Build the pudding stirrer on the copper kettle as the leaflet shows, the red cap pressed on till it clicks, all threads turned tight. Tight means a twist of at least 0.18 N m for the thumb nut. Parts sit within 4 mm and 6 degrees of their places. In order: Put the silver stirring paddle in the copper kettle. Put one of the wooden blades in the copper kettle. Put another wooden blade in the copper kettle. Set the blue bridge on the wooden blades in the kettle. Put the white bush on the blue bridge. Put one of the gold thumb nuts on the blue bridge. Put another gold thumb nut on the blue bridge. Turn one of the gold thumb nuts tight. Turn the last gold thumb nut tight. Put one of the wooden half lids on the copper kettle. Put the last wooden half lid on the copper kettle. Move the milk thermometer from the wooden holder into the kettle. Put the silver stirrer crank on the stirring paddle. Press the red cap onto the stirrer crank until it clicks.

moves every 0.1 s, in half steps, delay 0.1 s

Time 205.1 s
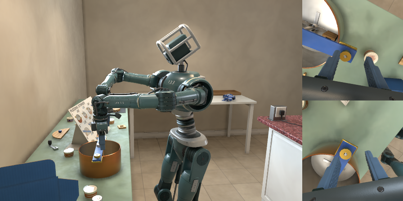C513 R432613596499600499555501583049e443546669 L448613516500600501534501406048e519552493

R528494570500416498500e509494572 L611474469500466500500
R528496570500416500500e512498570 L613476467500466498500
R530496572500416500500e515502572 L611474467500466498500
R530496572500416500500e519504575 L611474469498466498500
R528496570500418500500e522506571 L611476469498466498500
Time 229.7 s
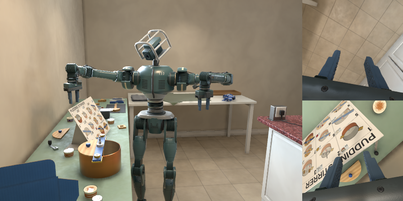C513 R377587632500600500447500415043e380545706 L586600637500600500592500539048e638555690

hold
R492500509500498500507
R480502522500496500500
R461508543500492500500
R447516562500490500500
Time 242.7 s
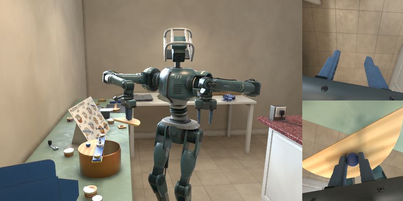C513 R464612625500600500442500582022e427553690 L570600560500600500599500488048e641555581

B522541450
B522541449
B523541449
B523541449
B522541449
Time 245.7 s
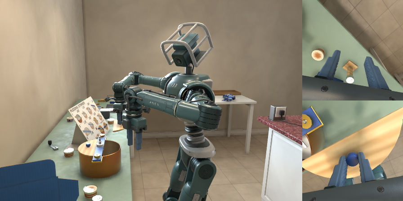C513 R453612605500600500517500599022e472553677 L482600485500600500562500422048e547555449

hold
hold
hold
hold
hold
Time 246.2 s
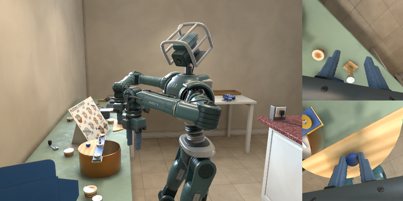C513 R453612605500600500517500599022e472553678 L482600485500600500562500422048e547555449

hold
R499496489
R497490473
R493482451
R491476430
R488470406
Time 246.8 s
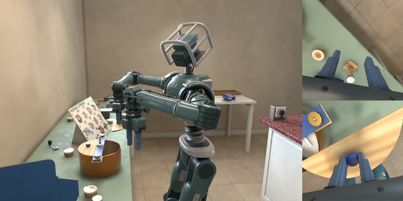C513 R452609596500600500517500599022e468552669 L482600485500600500562500422048e547555449

R486464393
R486466385
R486472385
R487486386
R487502392
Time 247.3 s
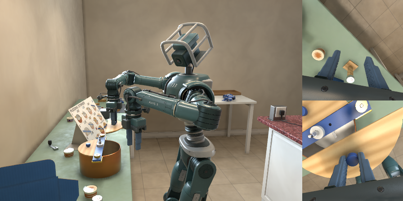C513 R448602567501600501517499599022e463549640 L482600485500600500562500422048e547555449

R490530418
R492556449
R495570479
R498568493
R500554500
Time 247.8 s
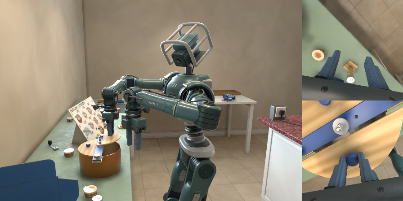C513 R447615554500600500517500599022e463556627 L482600485500600500562500422048e547555449

R500536500
R500516500
hold
hold
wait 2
R501508501
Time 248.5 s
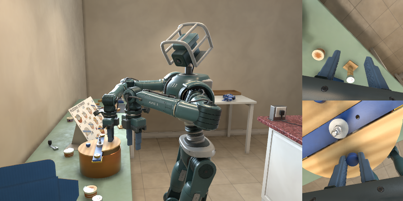C513 R447619554500600500517500599022e463558627 L482600485500600500562500422048e547555449

R504514501
R504518501
R503516500
R500516500
R500516500
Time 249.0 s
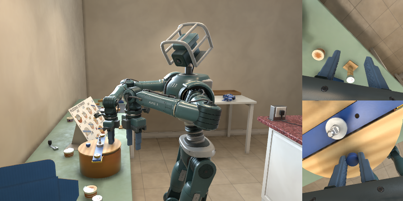C513 R447624554500600500517500599022e463560627 L482600485500600500562500422048e547555449

R500516500
R500514500
hold
R500502500
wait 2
R503502500
hold
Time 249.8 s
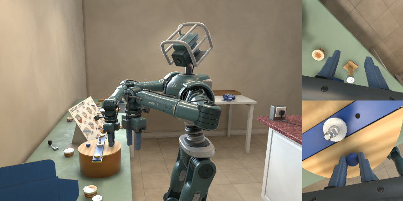C513 R447626554500600500517500599022e463562627 L482600485500600500562500422048e547555449

hold
hold
R501502501500500500520 L500500500500500500513
hold
hold
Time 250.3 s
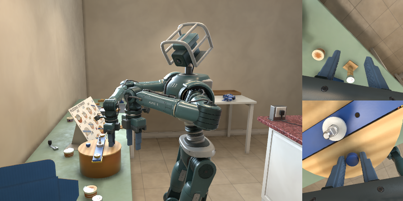C513 R448626555500600500517500599038e463562627 L482600485500600500562500422057e547555449

hold
R500492500 L496502496500498500500
R500480500 L488508486500494500500
R500460500 L474518472500486500500
R500436500 L459528452500478500500
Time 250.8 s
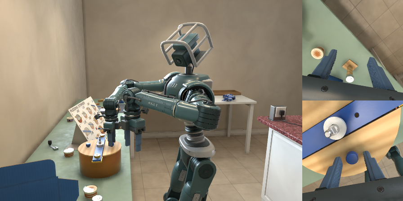C513 R448622555500600500517500599042e463559628 L479602482500600500566500425061e546555449

R503430524 L443538435500470500500
R507442563 L429548420500462500500
R512464600 L422552413499458501500
R513478617 L419552411499456501500
R515486621e513484623 L425550416499460501500
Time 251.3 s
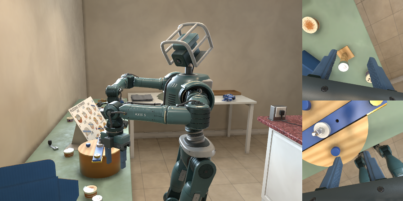C513 R450609572499600500517500599042e463552646 L462614462501600500587500450061e535556451

R516490622 L434546427499466501500
R516490622 L451540447499474501500e451502515
R516490622 L472536472499486501500e472504510
R516488622 L489526488499494501500e490500505
R518488624 Le500504500
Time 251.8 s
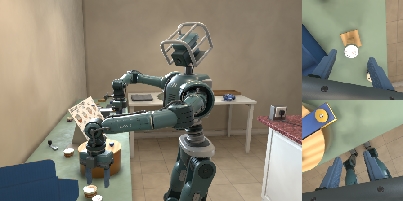C513 R454606604499600500517500599042e472550677 L451624450501600500595499468061e525557454

R516488622
R516490622
R515490621
R515488621
R515488621
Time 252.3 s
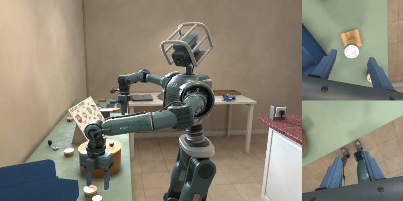C513 R458603635499600500517500599042e493553702 L451624450500600500595500468061e525557454

R515488621
R514488613
R513490598500500500500
R510492579
R506496554
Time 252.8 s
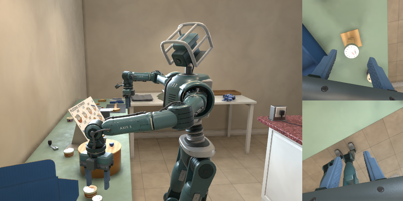C513 R461601663499600499517501599042e516556714 L451624450500600500595500468061e525557454

R503498530
hold
hold
hold
L497510497
L495520493
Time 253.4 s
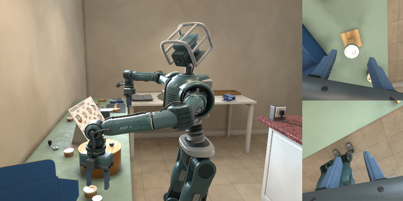C513 R462600666500600500517500599042e518557715 L451624450500600500595500468061e525557454

L495532490
L497538492
L498540496
L500536500
L500532500
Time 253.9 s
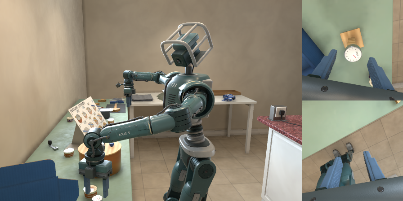C513 R462600666500600500517500599042e518557715 L450633448500600500595500468061e523560455

L500524500
L500514500
hold
hold
hold
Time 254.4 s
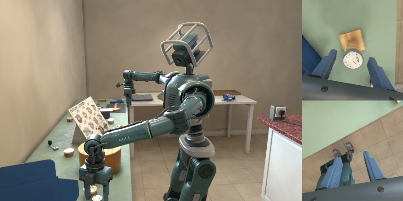C513 R462600666500600500517500599042e518557715 L450637448500600500595500468061e522561455

L500500500500500500460
L500500500500500500460
L500500500500500500460
L500500500500500500460
L500500500500500500460
hold
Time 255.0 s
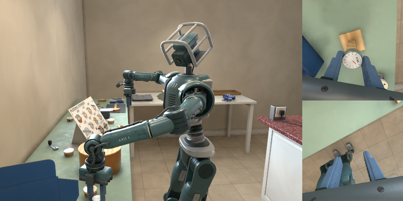C513 R462600666500600500517500599042e518557715 L450637448500600500595500468036e522561455

L500492500
L500480500
Re500502500 L500456500e506480497
L500428500
L500406500
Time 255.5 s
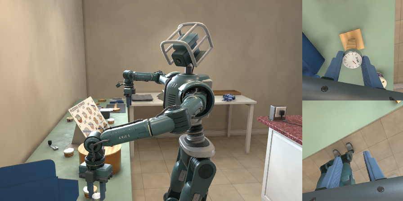C513 R462600666500600500517500599042e518557715 L450631448500600500595500468036e523558454

L501396501
L498404523501498499500
L489422560501494499500
R499500501 L482442594500490500500e481476509
L480456614499488499500e474474514
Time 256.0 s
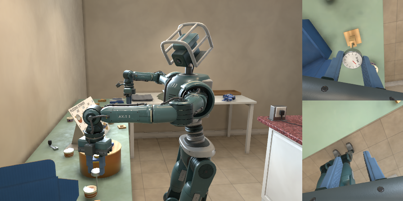C513 R462600666500600500517500599042e518557715 L449608456500600500596500471036e523552455

L481464623500488500500e464476519
L479466624500488500500e457480523
L479466624500488500500e452478529
L479466624501486499500e447476535
L481468623501486499500e444474541
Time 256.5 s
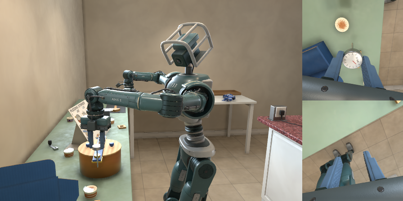C513 R462600666500600500517500599042e518557715 L444598488500600499598500481036e512546461

L479466624500486500500e440476548
L479466624500488500500e438476557
L479466624501488501500e441472562
L478466623501488501500e443470569
L479468624500486500500e443472578
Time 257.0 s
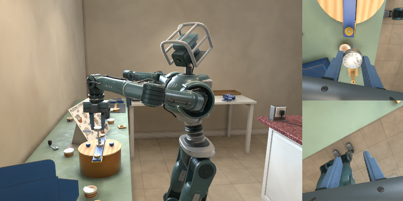C513 R462600666500600500517500599042e518557715 L438590520500600500600500493036e496539477

L479472624500486500500e445478585
L478478626500486500500e449482592
L479492624501488501500e454490593
L480510617501488501500e461498591
L485536591501490501500
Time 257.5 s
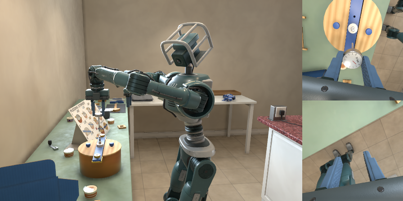C513 R462600666500600500517500599042e518557715 L433585553501600500600499505036e483535501

L490560559500494500500
L494566527
L498554509
L499532501
hold
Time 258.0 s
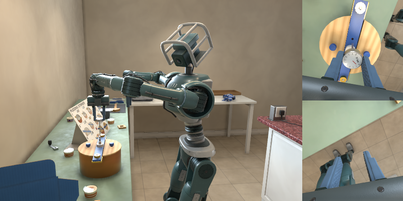C513 R462600666500600500517500599042e518557715 L431598564501600500600499509036e479541507

hold
hold
hold
L500510500501500501500
L500522500
L501532501
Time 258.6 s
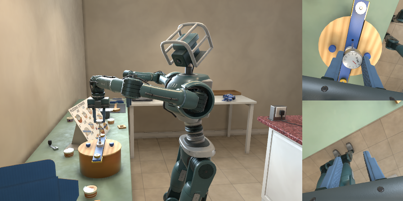C513 R462600666500600500517500599042e518557715 L431600564500600500600500509036e479542506

L501532501501500501500e498510496
L500528500e498510496
L499522499e499508499
L500520500e497506503
L501516501
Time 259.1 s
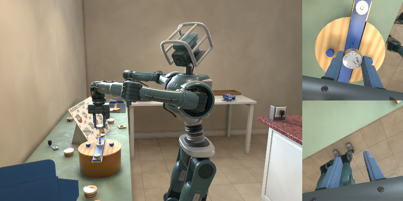C513 R462600666500600500517500599042e518557715 L431607564499600501600500509036e479545506

L501508501
hold
hold
L499510501
L499522501
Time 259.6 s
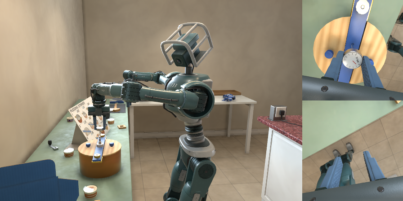C513 R462600666500600500517500599042e518557715 L431609564499600501600500509036e479546506

L499532501
L499538501
L499540501
L500542500
L500540500
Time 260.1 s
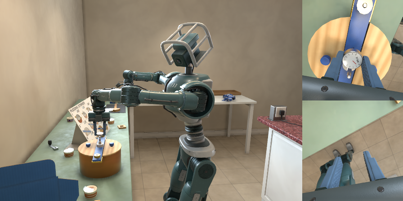C513 R462600666500600500517500599042e518557715 L431619564499600501600500509036e478551506

L500542500
L499538501
L500532500
L500522500
L500516500
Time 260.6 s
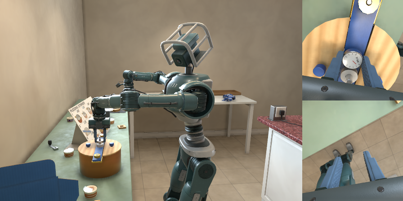C513 R462600666500600500517500599042e518557715 L431628564499600501600500509036e477556506

L500510500
Le499496504
Re501498499
hold
hold
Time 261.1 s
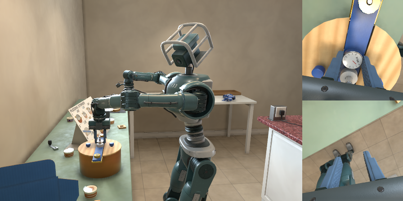C513 R462600666500600500517500599042e518557715 L431628564500600501600500509036e477555507

hold
L500504500
L500500500
hold
hold
L500500500500500500514
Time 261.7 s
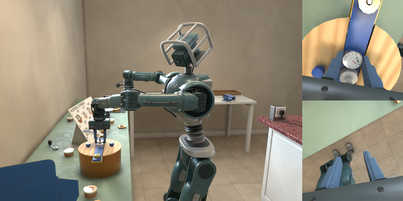C513 R462600666500600500517500599042e518557715 L431628564500600501600500509036e477555507

hold
hold
hold
L500498500
L500486500
L500470500
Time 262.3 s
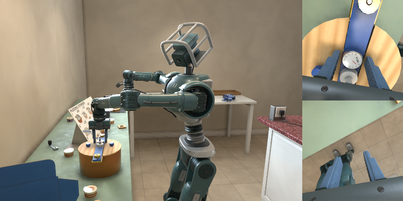C513 R462600666500600500517500599042e518557715 L431628564500600501600500509050e477554507

L500442497500498500500
L503420494500494500500
L511412475500478500500
L522422449500460500500
L531450421500438500500e537460426
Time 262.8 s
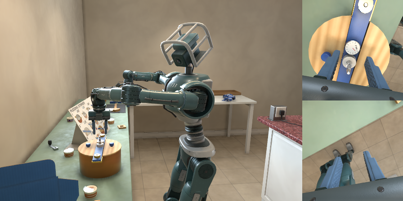C513 R462600667500600500517500599042e518557715 L432610561499600501598501520050e480545500

L540478402500422500500e547472413
L544494394501414499500e556486405
L543498393501414499500e561488412
L543500393499414499500
L544500392499414499500
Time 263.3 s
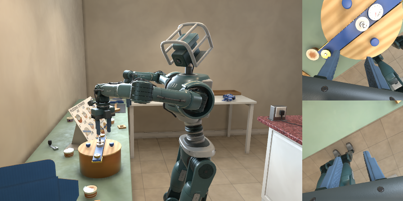C513 R462600666500600500517500599042e518557715 L443605535499600501562500579050e495540477

L544500394499414499500
L544498394500412500500
L543498393500412500500
L543500393501414499500e584508446
L543500399500418497500
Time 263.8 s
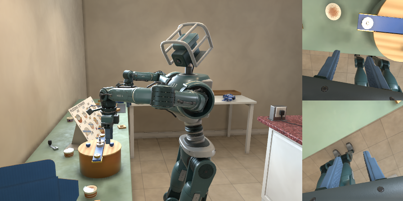C513 R462600666500600500517500599042e518557715 L454605507499600500488500599050e516543460

L540498404500422497500
L534498418499434499500
L526500435500446500500
L518500457500464500500
L511500473500478500500
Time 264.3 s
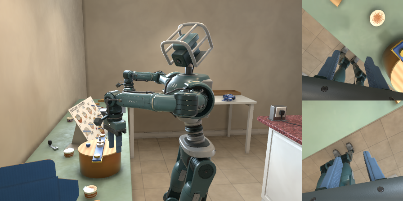C513 R462600666500600500517500599042e518557715 L463605486499600501434499575050e531547453

L505498486499490499500
hold
hold
L499502501500500500500
hold
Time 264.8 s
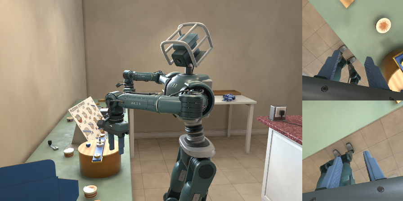C513 R462600666500600500517500599042e518557715 L464605483500600500429500570050e532548452

B500501497
B500502491
B500504483
B501505475
B501507468
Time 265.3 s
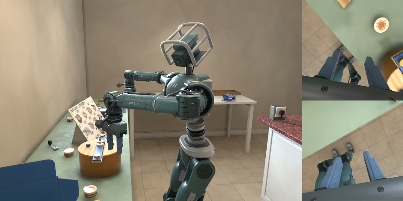C513 R465600668500600500520500598042e524557715 L461605486500600500431500573050e526548452

L500500500 B501508462
B501509456
B501511450
B502512444
B502513438
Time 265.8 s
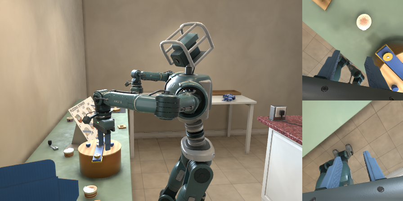C513 R478600677500600500535500594042e546557714 L446605497500600500443500582050e505548454

B502514433
B502516429
B503517425
B503517421
B503517418
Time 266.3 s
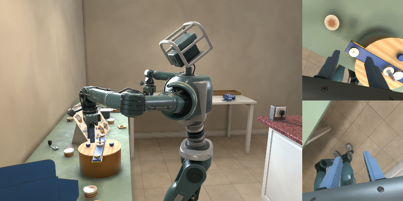C513 R503600686500600500557500582042e579557704 L427605520500600500466500594050e472548464

B503518416
B503518414
B503519412
B503519411
B503519411
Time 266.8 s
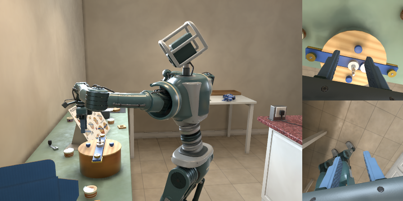C513 R536600689500600500580500560042e614557683 L412605554500600500496500600050e437548488

B503519412
B503518414
B503518415
B503518417
B503517420
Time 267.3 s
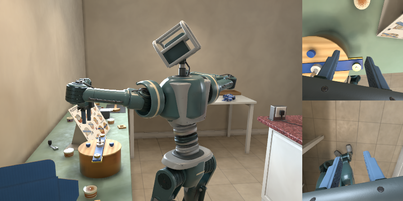C513 R568600681500600500595500532042e640557651 L409605591500600500528500596050e412548520

B503516424
B502515428
B502515432
B502514437
B502513442
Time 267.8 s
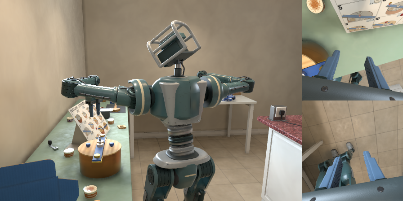C513 R592600667500600500600500506042e653557620 L415605622500600500552500585050e399548552

B501511448
B501510453
B501508460
B501507467
B501506474
